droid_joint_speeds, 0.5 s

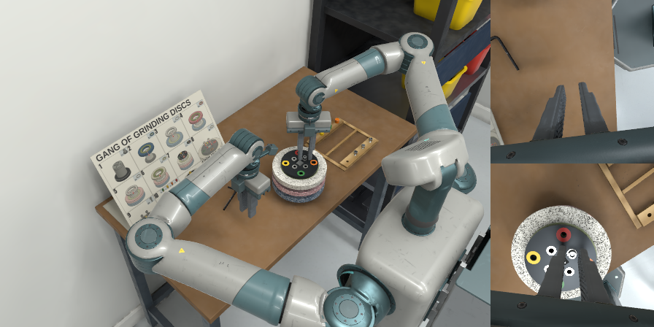R joints 109 52 -104 123 -79 84 -61, 501 -255 130, 0 0 -100, -76 -65 0, 20. L joints 95 23 -83 115 98 -96 -1, 493 39 147, 0 0 -100, -100 7 0, 22. Torso joints 662. Base. Camera -75 694 1275, 45 -51 -73, -77 -64 -2

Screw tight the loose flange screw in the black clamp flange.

[0.01, 0.00, -0.01, 0.00, 0.00, -0.01, 0.42, 1.00, 0.00, 0.00, 0.00, 0.00, 0.00, 0.00, 0.00, 0.83, 0.000, 0.000, 0.000, 0.000]
